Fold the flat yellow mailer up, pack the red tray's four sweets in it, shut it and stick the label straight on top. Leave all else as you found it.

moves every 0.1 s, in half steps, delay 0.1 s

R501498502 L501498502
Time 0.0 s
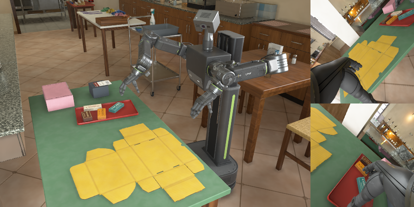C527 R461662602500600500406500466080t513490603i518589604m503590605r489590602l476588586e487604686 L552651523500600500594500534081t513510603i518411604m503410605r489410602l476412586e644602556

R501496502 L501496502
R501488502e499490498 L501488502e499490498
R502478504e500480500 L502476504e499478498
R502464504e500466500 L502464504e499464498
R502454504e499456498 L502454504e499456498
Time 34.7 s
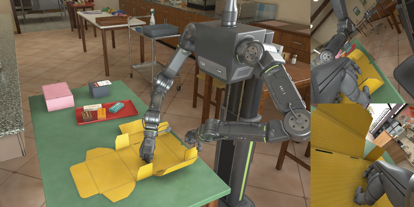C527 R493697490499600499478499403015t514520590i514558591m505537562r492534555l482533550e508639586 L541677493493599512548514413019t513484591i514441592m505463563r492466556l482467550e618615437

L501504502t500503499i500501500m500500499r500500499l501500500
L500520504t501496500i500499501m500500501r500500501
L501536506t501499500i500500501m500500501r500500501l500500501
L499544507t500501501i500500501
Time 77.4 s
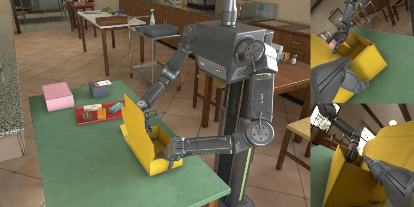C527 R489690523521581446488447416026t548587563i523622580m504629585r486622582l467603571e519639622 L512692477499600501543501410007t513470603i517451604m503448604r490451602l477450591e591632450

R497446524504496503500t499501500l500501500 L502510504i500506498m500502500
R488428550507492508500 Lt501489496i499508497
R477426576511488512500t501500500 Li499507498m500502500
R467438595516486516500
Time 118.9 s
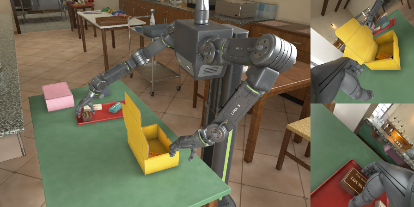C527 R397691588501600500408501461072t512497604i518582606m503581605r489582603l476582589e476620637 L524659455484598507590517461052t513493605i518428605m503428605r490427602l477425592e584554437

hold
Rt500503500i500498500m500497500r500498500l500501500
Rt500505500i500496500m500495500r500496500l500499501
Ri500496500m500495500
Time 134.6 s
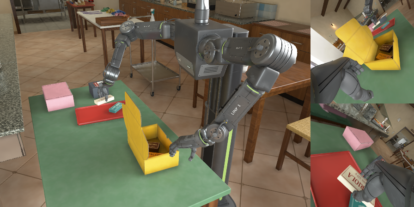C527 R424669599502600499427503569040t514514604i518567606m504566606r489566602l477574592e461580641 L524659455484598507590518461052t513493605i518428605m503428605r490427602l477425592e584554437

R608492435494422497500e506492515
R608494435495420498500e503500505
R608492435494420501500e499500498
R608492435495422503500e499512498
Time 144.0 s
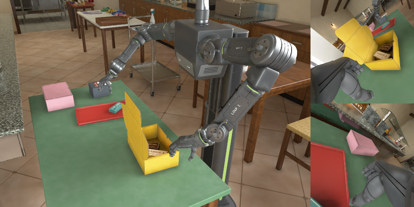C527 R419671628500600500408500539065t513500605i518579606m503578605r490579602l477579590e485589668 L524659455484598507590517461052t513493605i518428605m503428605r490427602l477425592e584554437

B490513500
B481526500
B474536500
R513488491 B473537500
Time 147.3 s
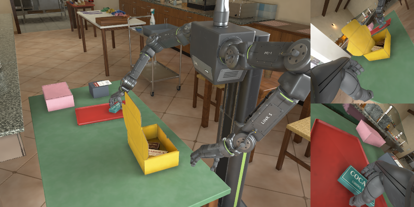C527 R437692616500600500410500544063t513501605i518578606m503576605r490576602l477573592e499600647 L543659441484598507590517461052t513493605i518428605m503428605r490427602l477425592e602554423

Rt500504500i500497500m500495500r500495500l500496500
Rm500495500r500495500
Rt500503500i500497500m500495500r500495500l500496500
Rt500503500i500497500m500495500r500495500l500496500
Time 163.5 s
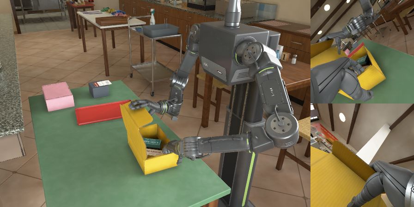C527 R478645504421540455465409480080t513490603i517589604m503590605r489590602l476589585e531646604 L518676474488597522546525415053t513493605i518428605m505427605r490427602l477425592e598612426

R493528495488494520500
R495514496492496511500
R497506499i501500500
Lm499502500
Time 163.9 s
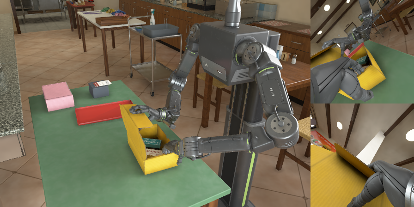C527 R478650503419529449476404484080t513489603i517590604m503591605r489590602l476586587e529645603 L518676474488597522546525415053t513493605i518428605m504427605r490427602l477425592e598612426

Rm500498500l500501500 Lm498502500
hold
R510498506503500496500i501499500
R531492515504500491500l500501499 Lm499503501
R549486535513494482500i501498501m501498501l500502499 L500492500499498498500m499502501
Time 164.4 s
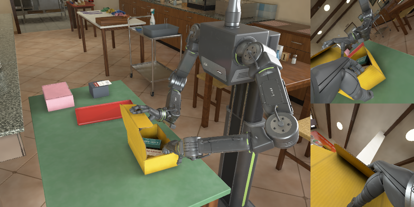C527 R479650504419530449475405484080t513489603i518590604m503591605r489590602l477586587e529645603 L518676474488597522546525415053t513493605i518428605m503428605r490427602l477425592e598612426

R555480559524482473500m501498501e516478596 L501468497501496497500
R549474578532472467500e496454627 L500450491511486494500t500502500i500498500m499500500r500499500l500499500
R539474588536462465500m500497500l499502499e469426637 L502442483525470491500m501498500
R529474591535458463500e447402633 L502450474530456484500t500503500i500497500m501496500r500497500
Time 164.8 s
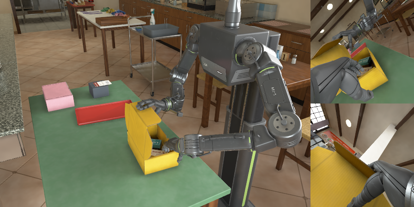C527 R487647513431550447463413467080t513489603i519590604m504590605r489590602l477588586e532642617 L518670472489596525550527418053t512494605i518427606m502429606r490427602l476425591e599610425

R523476590535458463500i499498500m499499500e433378625 L499458469526444472500l500499499
R516478589528462460500l500499500 L495466466519440464500t500503500i500497500m500496500r500497500l500497499
R504484591517472452500i499498500 L496468468514438463500
R489492585502490444500m500501500 L497470465514438467500t500503500i500497500m500496500r500497500l500497499
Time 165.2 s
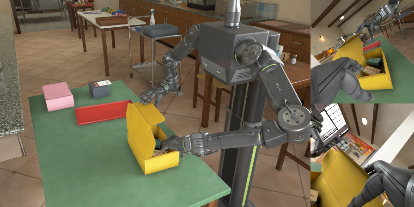C527 R492644529459573445456432442080t513489603i518588605m503589605r489590602l476588586e522623639 L518663467494593536578527443060t512497605i518424606m503425606r490424602l476422591e604604422

R476498574487506443500i499500500l500501500 L500470466516438471500
R468504563477520444500i499501499 L498470467519438476500t500503500i500497500m500497500r500497500l500498499
R462508552471528447500i499502499 L496472468521440480500
R461510546469532451500 L491474471525440484500t500503500i500497500m500497500r500497500l500496498
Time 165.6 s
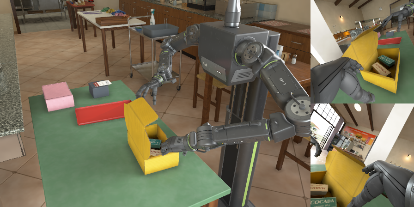C527 R488644541483578440433446448080t513489603i517586605m503590605r489590602l476589585e521606651 L517658461495590544596516479066t512500605i518421606m503421606r490421602l477422591e608596420

R461510542467532452500 L487476473530440488500
R462510539468534454500 L484478475534440491500t500503500i500497500m500497500r500497500l500495498
R463510532468534454500e513500507 L481480481537442496500
R464508522466534455500e509510500 L478484485539442497500t500503500i500497500m500497499r500497500l499495498
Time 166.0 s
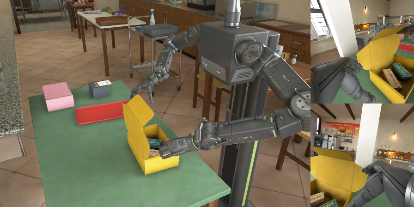C527 R481645548492569428412462472080t513489603i517585605m503590605r489590602l476588586e525603654 L514654457484582555598509516072t512503605i518418606m503418606r490418602l477419589e611591419

R464508513465536455500 L474486489543442500500
R463508504466536457500 L471486493547442502500t500503500i500498500m500497500r500497500l500498499
R463506495464536458500 L471486497548440504500
R466504487465538460500 L471488497549438506500t500503499i500498499m500497500r500497500l500498499
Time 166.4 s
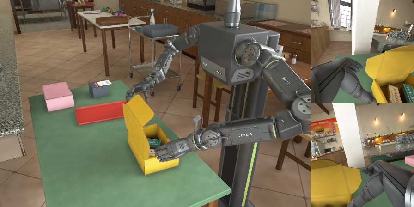C527 R475646549493555417401485498080t513489603i517585605m503590605r489590602l476588586e526606654 L509651455463566566587500549079t512506604i518415605m503415605r490415602l476415588e613594421

R466504480465538460500 L471488497547434507500
R467504477465538460500 L470490500547434507500t500503499i500497499m501497500r500497500l500498499
R468504474463538461500 L471492505549434506500
R469502476466534466500 L473494510547438507500i500498500m500498500r500498500l500498499
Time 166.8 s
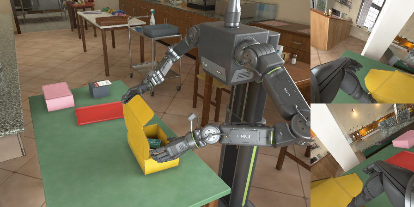C527 R468647545485539409403512521080t513489603i517585605m503590605r489590602l476588586e527616649 L502648455437546563564484575081t512509604i518412605m503412605r490412602l476413587e618614431

R475502479473528471500 L478496514540448510500
R483502486482520480500e511540467 L483498514529462512500r500499500
R493500492490512490500
R499500498
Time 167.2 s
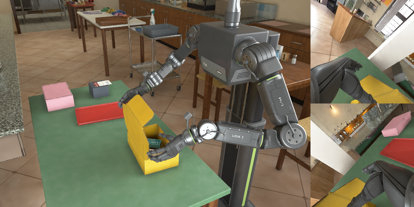C527 R463647542476528407411531533080t513489603i517585605m503590605r489590602l476588586e529625641 L498647457418529550542469585081t512510603i518412605m503411605r490410602l476412586e619634451

hold
hold
hold
hold
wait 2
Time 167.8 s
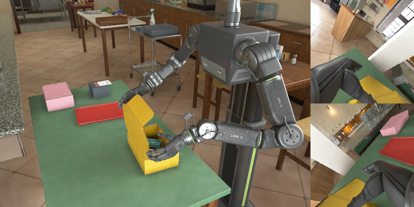C527 R463647542475527407411532534080t513489603i517585605m503590605r489590602l476588586e530627640 L498647457417527549540468586081t512510603i518412605m503411605r490410602l476412586e618637454

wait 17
R505498479 L491500521
R508498459500498500500 L479498541500498500500
R514498449 L473498551
R518498454 L479498550
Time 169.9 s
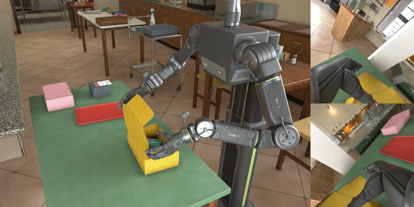C527 R464647537475527407411532533080t513489603i517585605m503590605r489590602l476588586e530629638 L495647461417527549540468586081t512510603i518412605m503411605r490410602l476412586e616639457

R530496472 L502498542
R541496492e515508499 L525496534
R551496502i501504499 L538496532
R553496501 L540496535i499499500
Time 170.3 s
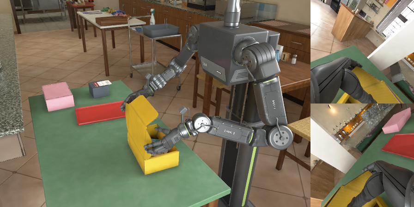C527 R469647533475527407411532533080t513489603i517587605m503590605r489590602l476588586e531633634 L496647468417528548539468586081t512510603i518411604m503411605r490409602l476412586e615643463

R557496492i501503499 L535496545r500502501
R561496483 L531496554r500503501
R562496471i500498501r501496501 L523498563r500505502e519508544
R557498462r501496501l501499501 L516498567i500503501
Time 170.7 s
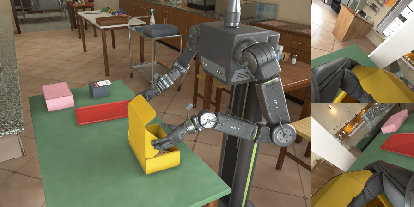C527 R478646532475527407411532533080t513489603i518592603m503590605r489592601l476589585e536634634 L502646475417528548539468586081t512510603i517409603m503411605r489408601l476412586e621643469

R549498453i500497501r501496502e521532459 L505498568r500505502
R543498449i500498501r500494502e514532454 L497498565r500506502l501500500
R527498462m500497500e507522467 L493498547r500505501
R513500486498498501500t500503501i500496502r500498500l500499501 L499500519501504502500t500494502i500506502m500503501r500502500l500502501
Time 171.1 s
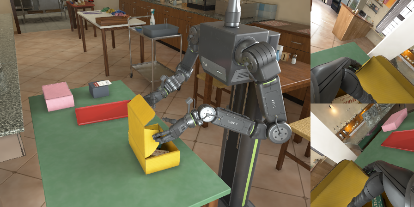C527 R486646525475527407411532534080t513489603i518591604m503592605r490589603l477587586e541640628 L502646486417528548539468586081t512510603i517410604m503408605r489411603l476412586e621645478

R494508535492490507500m500497501r500501500l500496502 L521508471501512511500t500496501m500507500r500502499l500503502
R479516579486480512500t500507502i500492503m500496501r500501500e521442593 L542518427502522517500t500494501i501509502m500505500r500500499l500501501
R461520605482468517500t500507502i500492502l500496502e528426607 L547520397503532526500t500495500m500505500r500503499l500502501
R449518607480460518500t500508502i499494502m500496501e521428589 L537516384502540529500t500495500i500501500m500506500r500505500l500504502
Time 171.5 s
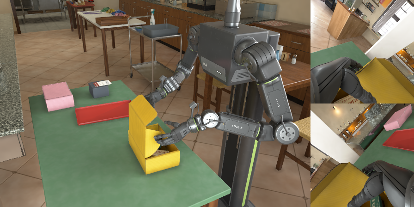C527 R485648531480521404408530525080t513494605i518586605m503589605r490589603l477582589e543637633 L506648480419522555548470582077t512505605i518416605m503414605r489414602l476414587e625642473

R434512597479454520500t500507501i500495500m500496500l499500500 L518508381503544530500t500496500i500497500r500505500l500504502
R422504583477452521500t499498499i500501499m500499500r500499499l500497501 L499504385501548531500t500495500m500507500r500506500l500505502
R414500560485450522500t499501499i500496499m500495500r500494499l500495502 L478500396495550525500t500496500i500499500m500505500r500505500l500505502
R413498536495448521500t499506498i500492499m500490499r500489500l500494501 L462496409489550517500t500495500i500499500m500505500r500505500l500505502e394408389
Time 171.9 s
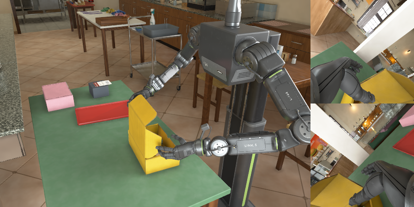C527 R474650547506509401402520496071t513499606i518581606m504585606r490588602l477577591e541625646 L509650462435508575573481565069t512499605i518414605m503421605r489420602l477422591e626623442

R417496506510450519500t500509499i500490499m500489499r500488500 L447494431478548505500t500495500m500505500r500505500l500504501e387430422
R423494485523454517500t500508500i500496500m500489500r500488500l500497500 L436494453470546496500t500495500m500505500r500505500l500503500e387450447
R438494477526462515500t500504500i500497500m500495500r500495500l500500499 L439492472470538491500t500496500m500505500r500505500
R450494479525472512500t500501500m500500501r500495500l499502499e414456467 L449492482475530491500t500499500i500501500m500501500r500499500l500496499
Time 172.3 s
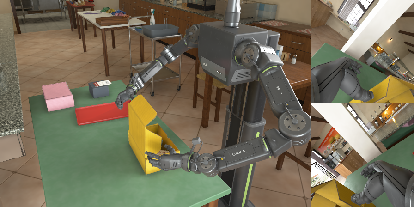C527 R460650548534516407406510468052t512507605i518572605m504573605r490574602l478570593e521616644 L500650451459516590590490543061t512494605i518414605m503427605r489426602l477428592e608609426

R473494487515482508500t500505500i500495500m500501500e446470477 L470494491484518495500t501494500i500504501m500501500r500499500
R488494495t500501500i500499500m500498500r500498500l499505498e473482487 Lt500499500i500503500m500502500r500502500l500501500
Rt500503500i500498500r500499500l499503498e491494496 Li500506499
Rt500498500i500501500 Li500505499
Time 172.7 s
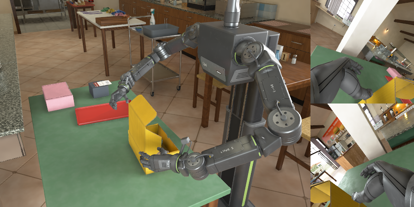C527 R455650546542525413409510459047t512510605i518569605m504572605r490571602l478570593e510610640 L495650449469525592593490534053t513490605i518420607m503429605r489428602l477426592e598606423

Rl499502499
Rl499502499 Li500507499
R502500499l499503499 L499498503t500496500i500497500m500501500
R513500491 L500498516t501491499i500499500m500503500
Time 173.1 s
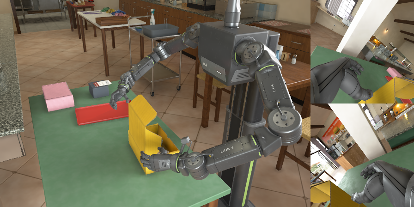C527 R455650546542525413409510459048t512509605i518569605m504570605r490570602l477569593e509610640 L495650449469525592593491534050t512491605i518427606m503430605r490429602l477428592e598606423

R523498479501500497500e493492499 L499498532501500497500t500501500i500502500m500500501
R532498462e485488494 L495498550t500503500i500502499m500499500
R534498450e482492487 L489498560i500503499
R542500439e482498483 L487500573t500501500i500498500
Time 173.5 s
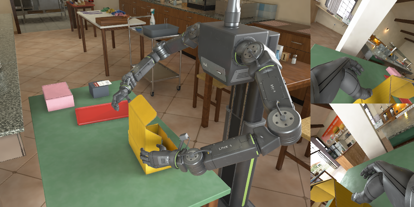C527 R459649541542525413409511459048t512509605i518570605m504570605r490570602l477569593e508609640 L494650455469526592593489534048t512490604i518427605m503430605r490429602l477428592e597606423

R548498433e485504481 L487500582t500501500i500503500
R552498429e485510476 L489500590
R554500428e485514472 L489498590
R548500447e492512481 L498498572
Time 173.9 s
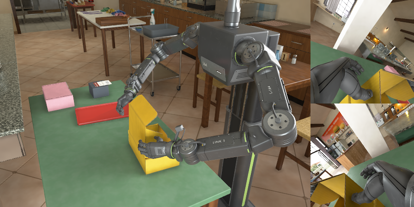C527 R467650529542525413409511459049t512508605i518570605m504570605r490570602l477569593e506610637 L492650469469526592593489534049t512491604i518429605m503430605r490429602l477428592e595609424

R540500474t501501500 L510500547
R535502497496500509500 L521504527498500508500
R533506507492500518500t502501500 L527506517492500518500t502501500
R531508511489500526500t502500500 L530508513489500526500
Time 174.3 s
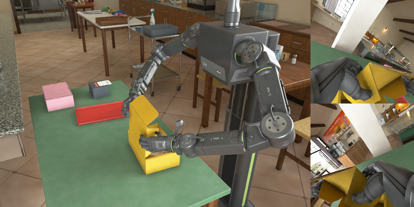C527 R474650525542525413409508459048t512509604i518570605m504570605r490571602l477569593e506612635 L493650477469526591594492534048t512491604i518430605m503430605r490429602l477428592e595611426

R531510511488502529500 L530508513488500529500
R532512512486502533500 L533512514489500533500
R534516513483500536500 L534516513486500537500
R533518514485500535500 L533520511485498535500r500501500
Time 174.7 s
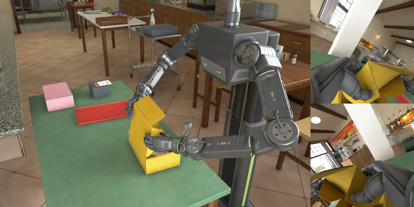C527 R478652526537526411410489459048t513509604i518570605m504570605r490571602l477569593e517621637 L498652479464526590593511534049t513492604i518430605m503429605r489429602l477428592e603620431

R527518513488502532500r499499500 L528520510488498532500m500501500e534544545
R524518510489502526500r499498500 L524518510489498526500r500502500e524536540
R521518509488502525500 L521518509491500525500t500499500
R525520509488500529500t499500500r500498500l500503499 L524520510488500529500m500502500
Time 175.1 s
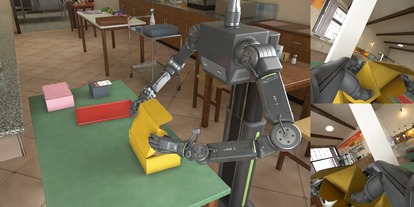C527 R483655528532526409413469461049t514509604i518570605m504571605r489571602l477569593e528630635 L502655481459526587589531533050t514492604i518430605m503429605r490429602l477428592e609628440

R527524513485500535500m499499500 L528524510485500535500
R528526514483500541500 L533526510483500541500t499499500
R529530516483500541500t499501500m500498500 L532530508483500541500t499498501r500503500
R525538516486500533500 L530538504489500533500m500502500
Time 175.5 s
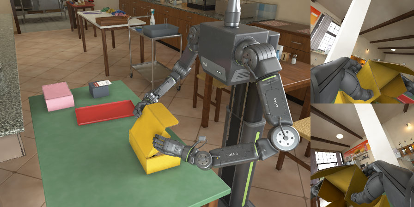C527 R487659531527524407422448464049t513508604i518570605m503571605r489571602l478569593e538637631 L507659482454524585580552529050t513492604i518430605m503429605r490429602l477428592e613634448

R520546516491500521500 L525546505492500523500
R513536511495500512500m500498499 L517538502t499500500r500502500l500501500
Rr500497500 Lt501495499i500503500r500501500l500506500
Rt501502500 Lt501491499i500505500m500503499
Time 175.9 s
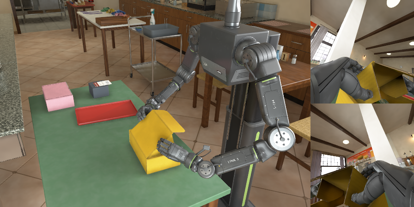C527 R490665533524522405430436468049t512508604i518570605m503569605r489571602l478569593e543641626 L510665482451522584572564526050t511492605i518430605m503430606r490428602l477429592e613639455

Lt502488499i500506500
L501500502t501492500i500503500r499501500
Li500505500m500505500l500504500
Rt502502500m500501500r500497499 Lm500506500l500505500
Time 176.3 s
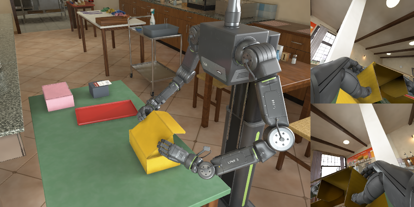C527 R490666533524522405430436467048t512508604i518570605m503569605r490571602l478570593e543641626 L510666482451522584572564526040t512485604i518434605m504431605r490428602l477434592e613639455

Rt502503500
R501496511502502499500m500501501l499503499 Lt501500500i500502500m500504500
R497484533505502502500 Lt501501500
R499466548515504508500t502501500i500501500m500502500r500500501l499504499
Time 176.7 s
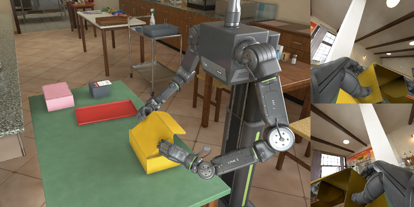C527 R490665534524523406430437467048t512509604i518570605m503570605r490569601l478570593e543641626 L510666482451522584572564526039t512485605i518435606m504432606r489428602l477439592e613639455

R504442546532508517500t502500500m500501500r500503501 Lt501502500i500501500
R513424532547512524500t501497500i500503500m500502500r500505501
R519414515556514529500t499497500i500502500l500504499
R525414496560514531500t499496500i500503500m500503500r500503500l500504499
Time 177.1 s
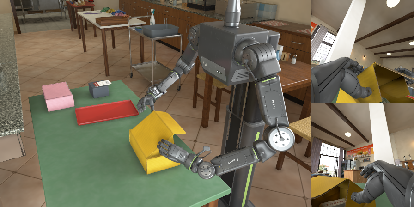C527 R490656541515544412435437457050t514509604i518572605m503572605r490572602l477572593e544632640 L510666482451522584573564526040t512486605i518435606m504432606r489428602l477439592e613639455

R530418475558514532500t499497500m500502500 Lt501501500
R533428455556516531500t499496500i500503500m500503500r500503500l500503499e367392519
R537444434554518528500e375450470
R543462415554516525500i500502500m500502500l500502499e394522418 L503500496
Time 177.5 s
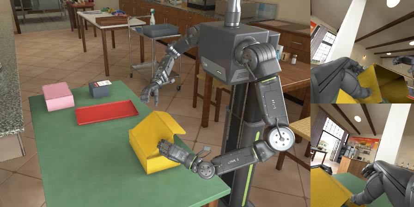C527 R494643536497573431441443442057t513505604i518574605m503574605r490575603l477576591e528612651 L510666482451522584573564526041t512487605i518435606m504432606r489428602l477439592e613639455

R556476393557514526500t500498500r500501500e410588360 L514494479497502499500
R562484380557510526500i500501500m500501500r500501500e424614309 L520486457491504500500i500500499
R557496392545506521500m500501500l499503499e451600313 L502480437474514503500t501501500i500499500m499502499l500498500
R546508413530504513500e479570352 L478478430459522504500i500498500m500500499r500502500l500494500
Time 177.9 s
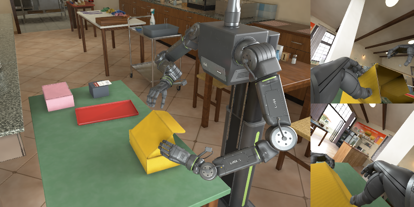C527 R502640518479589458443455431060t512503604i518576605m503576605r490576603l478575592e511622631 L512665478452525584573564522040t512488605i518435605m504434606r489428602l477439592e614637453

R527510449 L451478435447530503500i500497500m500498500r500503500l500493500
R511508478505502502500 L437480446443532504500i500499500m500499500r500504500
L429484457440532503500
L424488468438532504500t500499500r500502500
